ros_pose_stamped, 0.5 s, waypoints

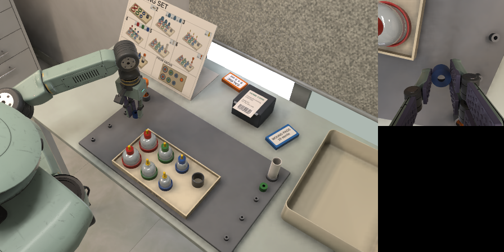R 638 128 98, 0 0 -100, -18 98 0, 23. Base. Camera 59 -514 1044, 52 37 -77, 59 -81 0
pose: {position: {x: 0.6384, y: 0.1280, z: 0.0985}, orientation: {x: -0.089, y: 0.996, z: 0.000, w: 0.001}}
gripper: {position: 0.0228}
base: {forward: 0.0000, left: 0.0000, turn_left: 0.000}

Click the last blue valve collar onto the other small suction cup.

pose: {position: {x: 0.5908, y: 0.0468, z: 0.1549}, orientation: {x: -0.089, y: 0.996, z: -0.001, w: 0.000}}
gripper: {position: 0.0131}
base: {forward: 0.0001, left: 0.0000, turn_left: 0.000}
